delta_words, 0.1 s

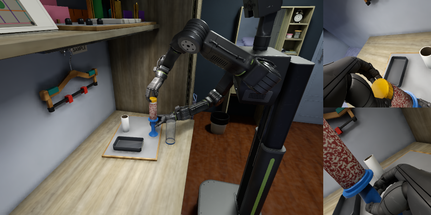R -43 557 881, -60 26 -76, -78 0 62, 18, tips 13 22 104, 18 52 106, 6 53 105, -9 36 47, -18 35 43. L -45 389 875, 0 100 1, 67 -1 74, 33, tips 14 -16 105, 20 -61 105, 5 -62 105, -9 -36 47, -18 -35 42. Base. Camera 634, 0 45 89, 100 -1 0

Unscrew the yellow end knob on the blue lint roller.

R down 2 away 2 tipaway 0 close 15t495528489i499484494m499489495r500500500l500500500 L right 1 down 1 away 1 ccw 8 close 15t501477495i499509498m500511497r500500500l500500500 B500500500
